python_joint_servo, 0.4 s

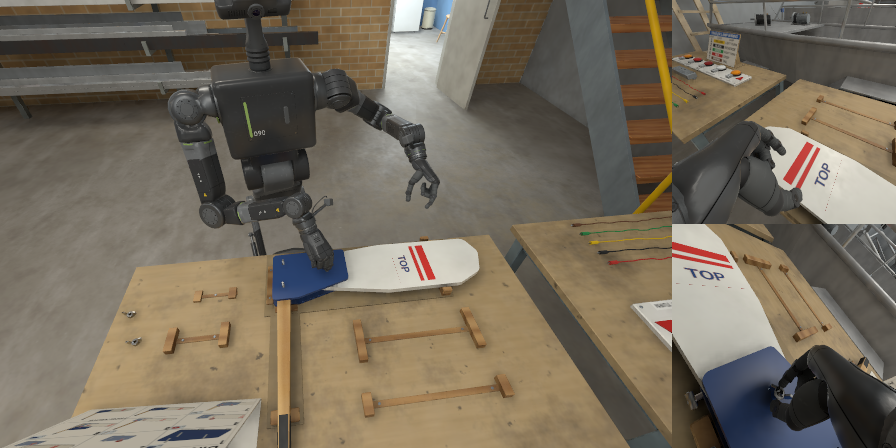R joints 17 3 -54 104 -6 -81 37, 371 67 70, 0 -1 -100, 95 32 0, 9, tips 16 30 124, 16 64 126, 7 44 67, -10 42 59, -22 41 53. L joints -41 43 40 132 51 -55 59, 326 412 214, 37 -46 -81, -77 -64 1, 32, tips 15 -14 124, 15 -79 125, 6 -44 75, -10 -41 66, -21 -39 60. Torso joints 365. Base. Camera 968 -92 863, -68 23 -70, 32 95 0
right.servo_j([0.305, 0.056, -0.939, 1.808, -0.110, -1.421, 0.650])
right.gripper.move(0.009)
right.move_thumb(0.016, 0.030, 0.124)
right.move_index(0.016, 0.064, 0.126)
right.move_middle(0.007, 0.044, 0.067)
right.move_ring(-0.010, 0.042, 0.059)
right.move_little(-0.022, 0.041, 0.053)
left.servo_j([-0.712, 0.753, 0.704, 2.299, 0.885, -0.965, 1.038])
left.gripper.move(0.032)
left.move_thumb(0.015, -0.014, 0.124)
left.move_index(0.015, -0.079, 0.125)
left.move_middle(0.006, -0.044, 0.075)
left.move_ring(-0.010, -0.041, 0.066)
left.move_little(-0.021, -0.039, 0.060)
torso.move(0.365)
base.move(0.000, 0.000, 0.000)

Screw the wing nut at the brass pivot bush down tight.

right.gripper.move(0.027)
right.move_thumb(0.015, 0.018, 0.124)
right.move_index(0.016, 0.075, 0.125)
right.move_middle(0.007, 0.044, 0.072)
right.move_ring(-0.010, 0.042, 0.061)
right.move_little(-0.021, 0.039, 0.057)
left.move_thumb(0.016, -0.014, 0.124)
